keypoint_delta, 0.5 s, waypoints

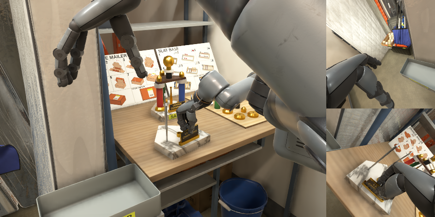R 80 427 831, 8 99 7, -71 1 71, 1, tips 17 38 124, 24 55 125, 6 54 125, -13 53 121. L -99 101 412, 1 100 1, 100 -1 6, 96, tips 17 13 122, 29 -106 123, 6 -107 125, -18 -107 121. Base. Camera 509, -1 38 93, 100 3 0

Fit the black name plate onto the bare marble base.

R504509502487501496494501490t502518494i499490496m500490495r500499499 L500500500
